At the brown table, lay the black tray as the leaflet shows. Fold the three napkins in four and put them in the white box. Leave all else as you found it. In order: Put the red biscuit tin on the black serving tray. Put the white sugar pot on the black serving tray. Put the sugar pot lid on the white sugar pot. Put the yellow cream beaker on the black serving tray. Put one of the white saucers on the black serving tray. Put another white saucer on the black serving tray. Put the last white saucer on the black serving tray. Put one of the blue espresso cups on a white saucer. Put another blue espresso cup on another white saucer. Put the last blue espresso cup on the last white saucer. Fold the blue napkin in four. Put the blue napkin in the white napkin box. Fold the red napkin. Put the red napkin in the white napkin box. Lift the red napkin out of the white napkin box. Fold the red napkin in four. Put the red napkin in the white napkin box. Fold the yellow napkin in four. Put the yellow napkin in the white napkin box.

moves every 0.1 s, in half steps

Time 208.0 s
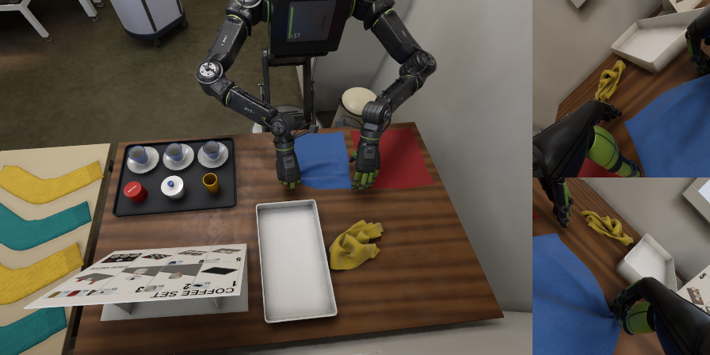C563 R522697345500600500524500403000t516546622i528551624m506553625r490543556l478542551e455643415 L579689350500600500504500600092t515507624i521400626m504398625r488398621l472398604e632645431

L497500503500498500500t500489502i500504501m500501500r500505500l501504502
L497500503t500498500i500500499m500501500r500502500l500501500
L494500502t500494501i500503500m500502500r500505500l500504502
Lt500504499i500498499m500501500r500502500l499500500
L496500501t500498499i500504500m500505500r500506500l500505502
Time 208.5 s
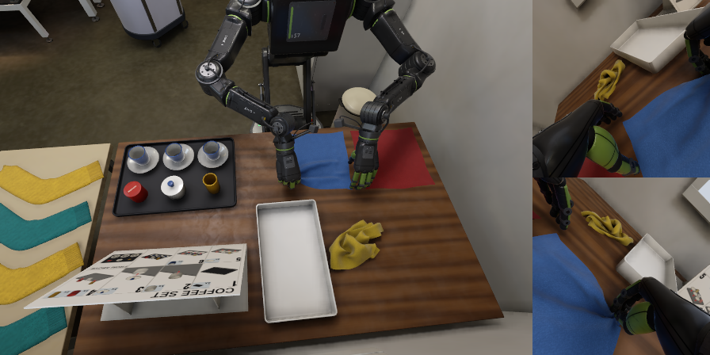C563 R522697345500600500524500403000t516546622i528551624m506553625r490543556l478542551e455643415 L578690350500600500503500600086t515502625i521402625m504400625r488403621l472402606e631645431

L496500501t500499499l500501501
L494500502500498500500t500497500i500505500m500505500r499506500l500506503
Lt500496500i500504500m500505500l500504502
L497498503t500495500i500504500m500505500r500505500l501506502
L497500503i500504500m500505500
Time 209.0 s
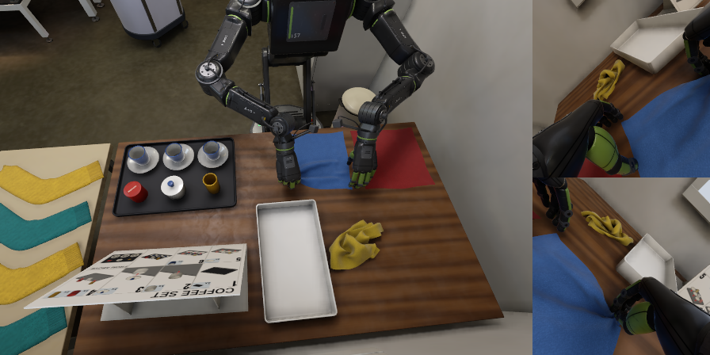C563 R522697345500600500524500403000t516546622i528551624m506553625r490543556l478542551e455643415 L577690350500600500502500600072t515496624i521410626m504409625r487411621l473410609e631645430

L496500501t500496500i500504500m500505500r500505500l500505501
L496500501t500496500i500504500m500505500
L496498501500498500500t500495500i500504500m500505500r500505500l500505500
L495500504t500496500i500504500m500505500
Lt500496500i500504500m500505500r500505500l500504500
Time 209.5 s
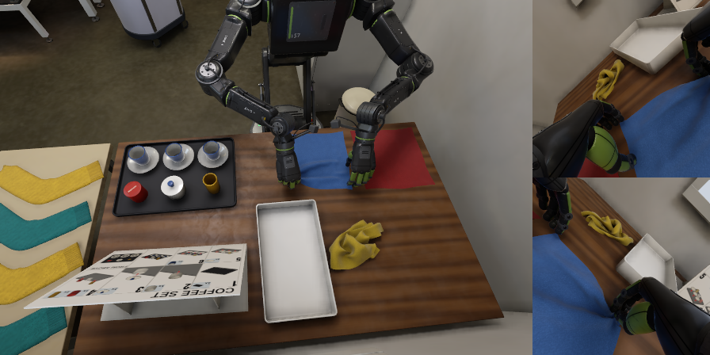C563 R522697345500600500524500403000t516546622i528551624m506553625r490543556l478542551e455643415 L576691350500600500501500600059t515490624i521416626m504417625r488418621l473417609e630646430

L496500501t500496500i500505500m500505500l500503500
L496500501t500496500i500505500m500505500r500505500l500505500
L496500501t500496500i500505500m500505500r500504500
L496500501500498500500t500496500i500505500m500505500r500505500l500504500
L496500501t500496500i500505500m500505500l500503500
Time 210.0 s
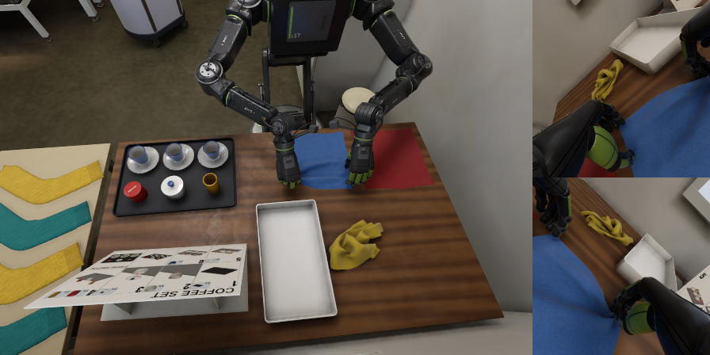C563 R522697345500600500524500403000t516546622i528551624m506553625r490543556l478542551e455643415 L575691350500600500500500600045t515484624i521424626m504425625r487425621l473423609e629646430

L497502503t500496500i500505500r500503500l500503500
L497506503t500496500
L499508503t500494499i500504499m500502499
L499512503t500499500i500501500m500501500
L501514502t500499500i500499500
